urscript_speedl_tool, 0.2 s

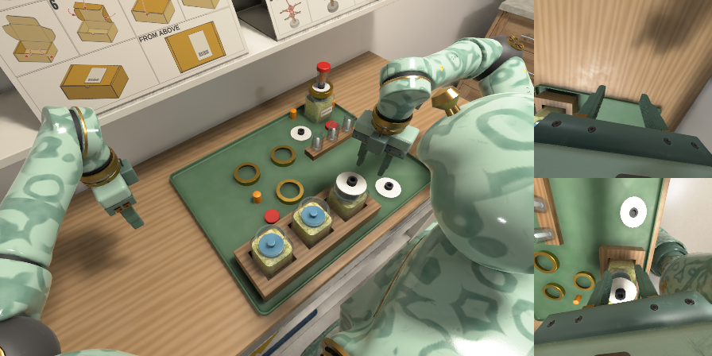R 218 500 418, -2 100 -1, 80 1 -60, 40. L -295 482 300, -1 100 0, -59 0 81, 60. Base. Camera 662, -3 79 61, 100 4 0

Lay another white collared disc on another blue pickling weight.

speedl(in_tool([0.146, 0.083, 0.123, -0.02, -0.16, -0.32]), a=5) # right
rq_move(162) # right
speedl(in_tool([0.000, 0.000, 0.000, 0.00, 0.00, 0.00]), a=5) # left
rq_move(116) # left
set_base([0.000, 0.000, 0.00])
